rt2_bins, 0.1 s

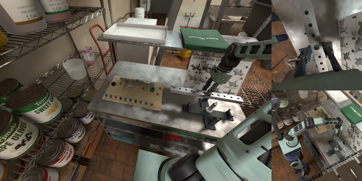R 524 -190 176, -3 1 -100, 100 1 -3, 44. Base. Camera -3 153 678, 65 16 -75, 24 -97 0

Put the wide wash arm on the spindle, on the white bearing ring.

0 128 112 130 129 125 129 193 128 128 128
